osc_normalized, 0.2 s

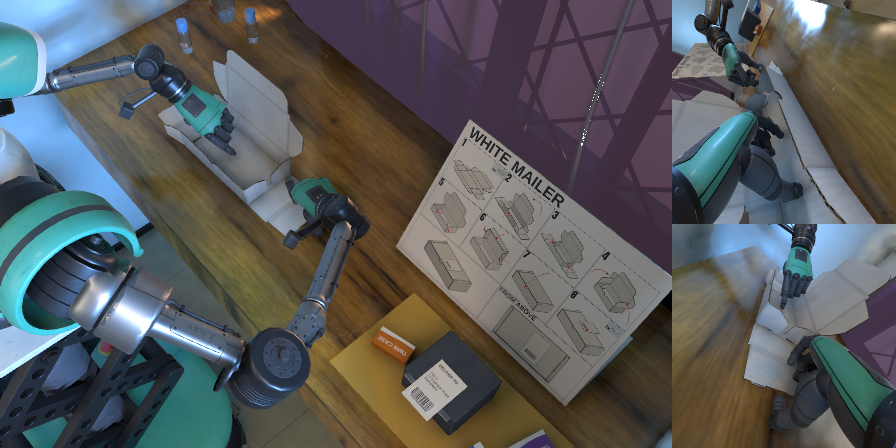R 491 -179 6, 6 22 -97, 24 94 23, 29, tips 16 17 107, 16 77 108, 6 43 74, -10 40 66, -21 39 60. L 494 85 16, 34 -3 -94, 2 100 -2, 49, tips 13 -3 124, 15 -90 126, 6 -44 74, -10 -40 66, -21 -39 59. Base. Camera -26 -786 1185, 39 39 -84, 70 -71 0

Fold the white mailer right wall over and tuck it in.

[-0.001, 0.001, -0.025, 0.000, 0.000, 0.000, 0.39, 0.000, 0.000, 0.000, 0.000, 0.000, 0.000, 0.000, 0.000, 0.000, 0.000, 0.000, 0.000, 0.000, 0.000, 0.000, 0.000, 0.000, 0.000, 0.000, 0.000, 0.000, 0.30, 0.000, -0.006, 0.000, 0.000, 0.000, 0.000, 0.000, 0.000, 0.000, 0.000, 0.000, 0.000, 0.000, 0.000, 0.000, 0.000, 0.000, 0.000]
